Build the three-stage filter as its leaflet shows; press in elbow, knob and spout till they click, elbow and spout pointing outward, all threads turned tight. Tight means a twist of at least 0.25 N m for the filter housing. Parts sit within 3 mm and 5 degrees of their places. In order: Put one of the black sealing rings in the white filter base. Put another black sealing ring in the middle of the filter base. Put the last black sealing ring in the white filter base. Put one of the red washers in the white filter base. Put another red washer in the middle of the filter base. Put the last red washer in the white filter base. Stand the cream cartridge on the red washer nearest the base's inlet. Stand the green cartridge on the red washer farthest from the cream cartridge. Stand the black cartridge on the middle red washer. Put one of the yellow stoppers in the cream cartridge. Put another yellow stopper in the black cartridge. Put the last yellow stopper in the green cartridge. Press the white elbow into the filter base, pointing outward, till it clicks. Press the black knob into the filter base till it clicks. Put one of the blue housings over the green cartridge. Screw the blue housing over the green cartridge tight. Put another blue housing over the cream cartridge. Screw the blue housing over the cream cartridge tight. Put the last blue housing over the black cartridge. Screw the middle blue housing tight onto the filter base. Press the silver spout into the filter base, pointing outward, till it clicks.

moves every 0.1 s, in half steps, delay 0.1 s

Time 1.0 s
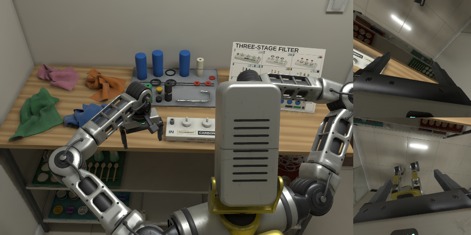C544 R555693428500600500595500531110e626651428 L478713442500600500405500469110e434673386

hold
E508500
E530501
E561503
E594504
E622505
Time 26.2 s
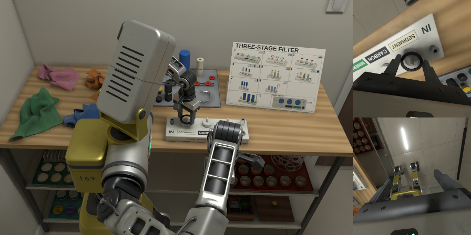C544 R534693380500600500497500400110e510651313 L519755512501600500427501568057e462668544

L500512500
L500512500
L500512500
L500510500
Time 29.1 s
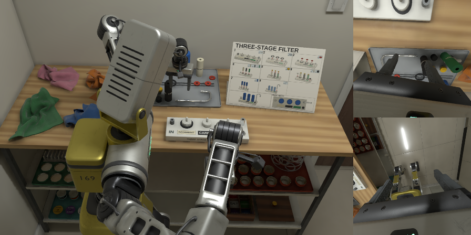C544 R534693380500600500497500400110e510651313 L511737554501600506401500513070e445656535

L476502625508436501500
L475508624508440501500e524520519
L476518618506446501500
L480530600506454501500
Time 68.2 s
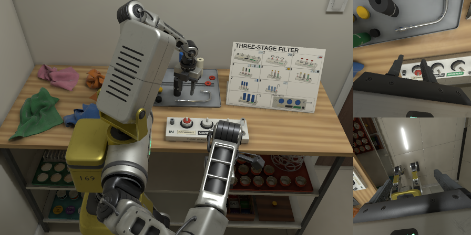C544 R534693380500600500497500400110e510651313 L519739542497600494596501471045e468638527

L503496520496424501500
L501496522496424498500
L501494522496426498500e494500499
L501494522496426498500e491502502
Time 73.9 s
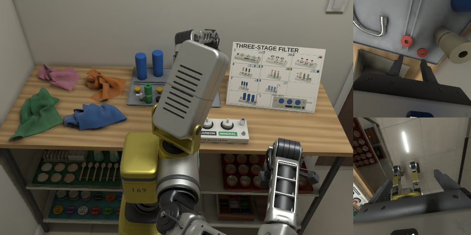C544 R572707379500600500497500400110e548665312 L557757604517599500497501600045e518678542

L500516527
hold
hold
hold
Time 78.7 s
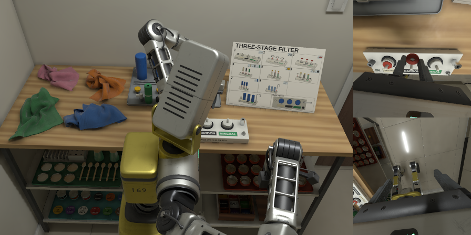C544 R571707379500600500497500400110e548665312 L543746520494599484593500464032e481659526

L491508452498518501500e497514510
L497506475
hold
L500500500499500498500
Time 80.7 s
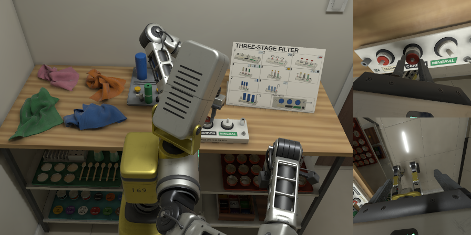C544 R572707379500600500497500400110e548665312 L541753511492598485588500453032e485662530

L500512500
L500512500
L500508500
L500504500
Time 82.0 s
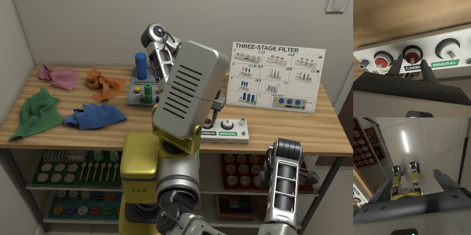C544 R572707379500600500497500400110e548665312 L541753511492599485588500453046e485662530

L502460516500496500500
L505472541500488500500
L508486574500472500500
L509500600500454500500
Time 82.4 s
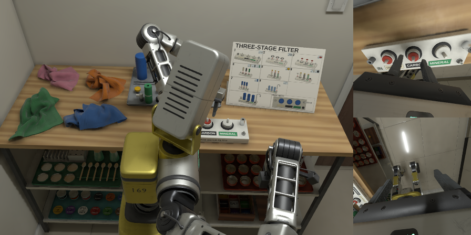C544 R572707379500600500497500400110e548665312 L542747520493599484593500463046e481661527

L511510616500438500500
L514514619502428499500e515512516
L513514618503424500500
L513514615503424500500
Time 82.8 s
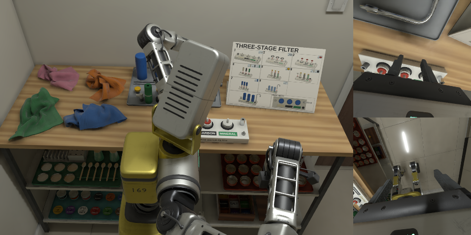C544 R571707379500600500497500400110e548665312 L545749545502599483599500512046e484663530

L513514612503424500500
L513514615503424500500
L512516620501424502500
L512518620501428502500e543542535
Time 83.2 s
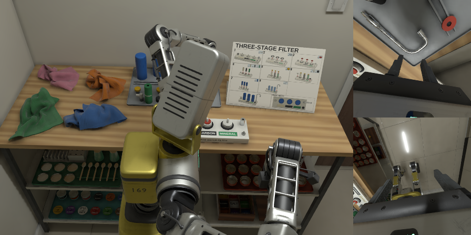C544 R571707379500600500497500400110e548665312 L547752570510599487577501564046e492667535

L511520616504436502500
L511522599504452502500
L511522572503470500500
L507518542500484500500
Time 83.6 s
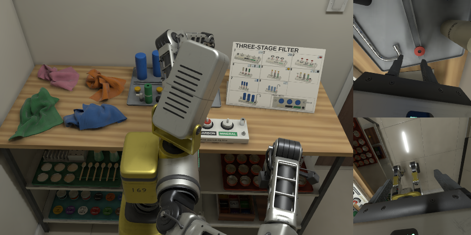C544 R572707379500600500497500400110e548665312 L550757591512599493549501587046e501677542

hold
L501502502
L502500499
hold
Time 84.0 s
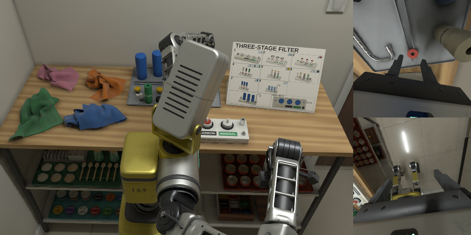C544 R572707379500600500497500400110e548665312 L550758593512599493547501588046e503679543

hold
hold
L504512499502500499496
L506526498
L508536497
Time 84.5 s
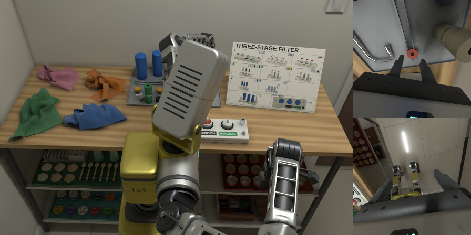C544 R571707379500600500497500400110e548665312 L551760593513599494547500588042e503680543

L506538498501502502500
L504532499
L504522499
L502512499
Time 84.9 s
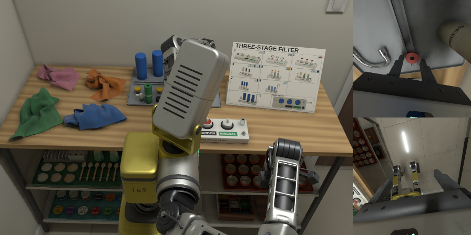C544 R572707379500600500497500400110e548665312 L552767593512599494548500588042e505683544

hold
hold
hold
L500498500500500500480
hold
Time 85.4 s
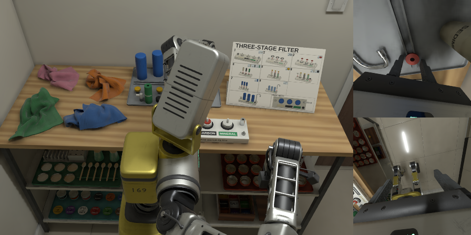C544 R572707379500600500497500400110e548665312 L552768593512599494548500588042e505683544

hold
L500500500500502500500
hold
hold
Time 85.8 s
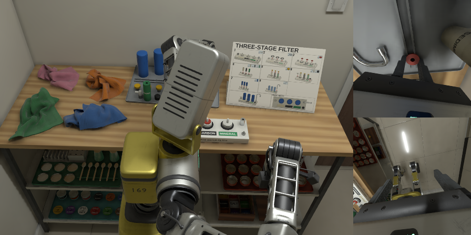C544 R572707379500600500497500400110e548665312 L552768593512599494546500589031e505683544

L501486492500506500500
L505472476500510500500
L508458447500522500500
L511452414500536500500
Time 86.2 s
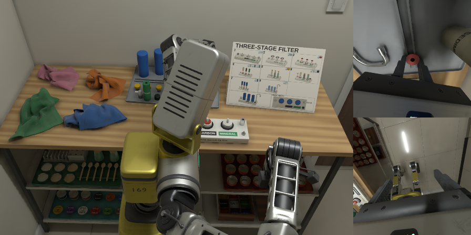C544 R572707380500600500497500400110e548665312 L552765589512599494548500588031e502678542

L515456392500550500500e467448475
L516462381501562502500e469458475
L517466375501572502500
L516468374500580500500
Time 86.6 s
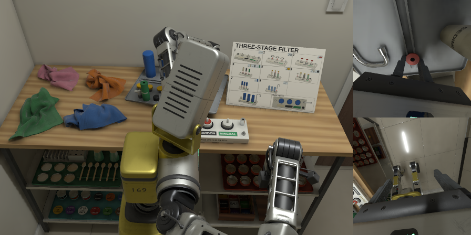C544 R571707379500600500497500400110e548665312 L555758566510599490573499568033e496667537

L517468375500584500500
L512472362497584502500
L508472357498580504500
L515480372498570501500e506504505
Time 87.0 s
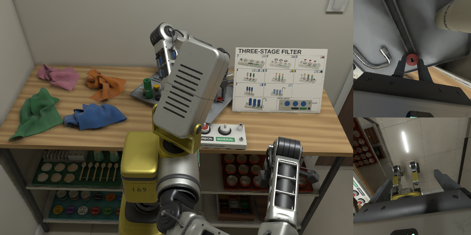C544 R571707379500600500497500400110e548665312 L559751539503599488598499520030e495663534

L515486382498558501500
L515488392497546500500
L510494416497532500500
L507502442497518500500
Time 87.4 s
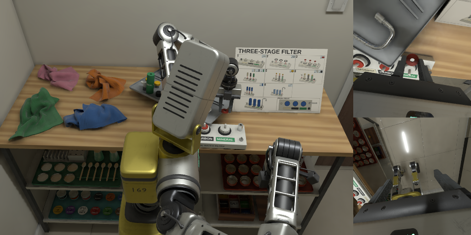C544 R571707379500600500497500400110e548665312 L562748515498599487598499481031e499665536

L504504472
hold
hold
hold
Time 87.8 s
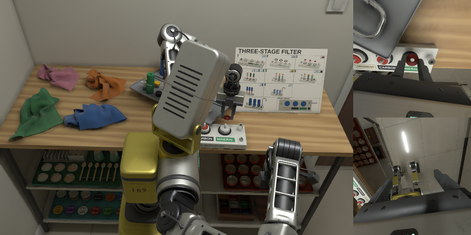C544 R571707379500600500497500400110e548665312 L563748510498599486597499476031e501666536

hold
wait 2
L496500485513500498500
L491498472524498495500
L489496466531498495500
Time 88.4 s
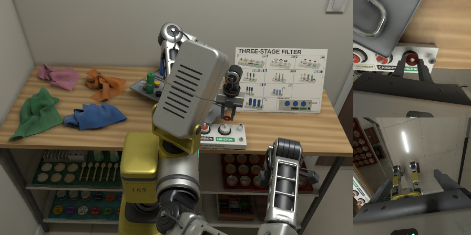C544 R572707379500600500497500400110e548665312 L562748507499600495597500476031e502663535

L491496467528498494500
L495500479516498495500
hold
hold
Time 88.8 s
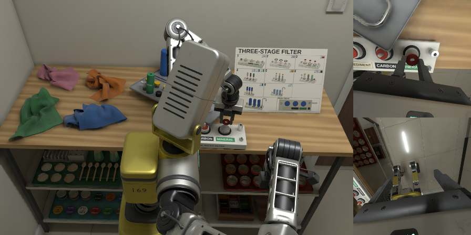C544 R572707379500600500497500400110e548665312 L561748502502600509597500478031e507658531

hold
hold
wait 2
L500502500494500502500
L502504499481502504500
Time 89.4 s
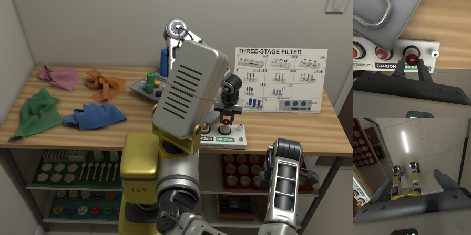C544 R572707379500600500497500400110e548665312 L561748502502600508597500478031e506658532

L502506499478502504500
L500510500
L500512500
L500512500501500502500
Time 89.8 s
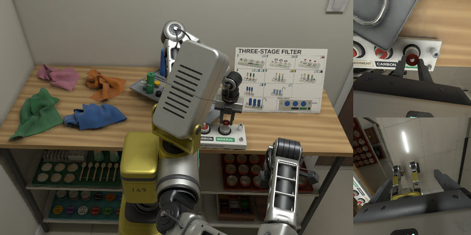C544 R571707379500600500497500400110e548665312 L561750502500600497597499477031e505662535

L500510500
L500510500
L500512500
L499512498
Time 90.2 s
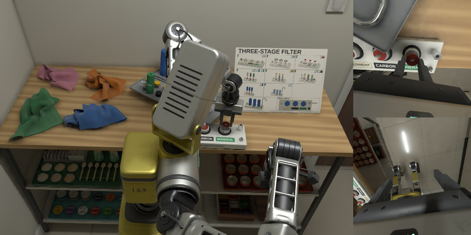C544 R571707379500600500497500400110e548665312 L561752502499600498597500477031e506663535

L500512500
L500512500
L500512500
L500510500
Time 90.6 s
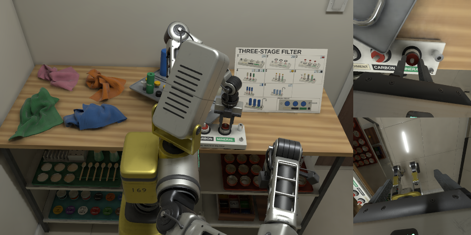C544 R572707379500600500497500400110e548665312 L561755502499600498597500477031e508664536

L500508500
hold
hold
L500502500500500500515
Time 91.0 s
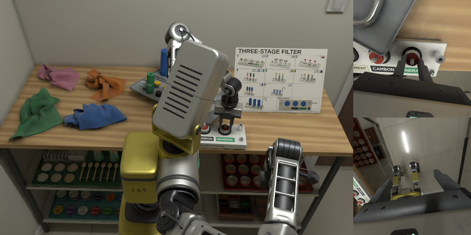C544 R571707379500600500497500400110e548665312 L561756502499600498597500477031e508664536

hold
hold
hold
L500496500
L500478500
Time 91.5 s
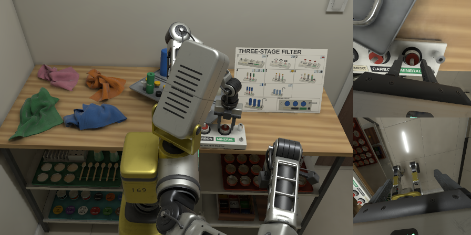C544 R572707379500600500497500400110e548665312 L561756502499600498597500477046e508664536

L500458500
L498440504500498500500
L494430512500496500500
L482434536500488503500
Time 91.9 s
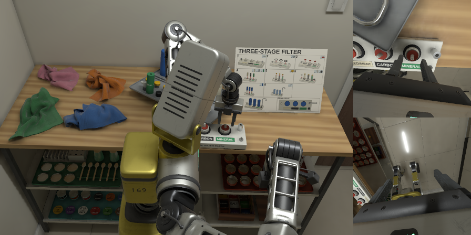C544 R572707379500600500497500400110e548665312 L560746503500600498597500478046e500660533

L468446561500480503500
L454460586501468504500e416508480
L445470603502460506500e417528489
L441480611500454507500e428538494
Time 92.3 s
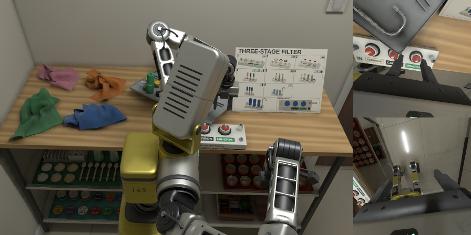C544 R571707379500600500497500400110e548665312 L553735517498600497600502496046e483661528

L439486612500450507500e444532492
L437490614502446509500e458532497
L437488614500444510500e473522497
L440488614500446510500e489506496
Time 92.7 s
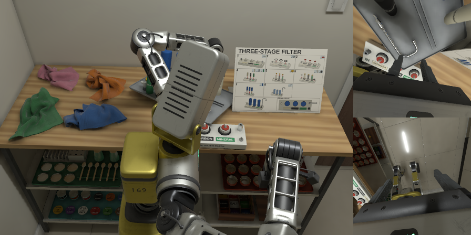C544 R571707379500600500497500400110e548665312 L540732541495600495594507533046e473668527

L442490613499446508500e502496499
L442494610499450508500e510498507
L443500607499456508500e518504514
L451516591500464507500
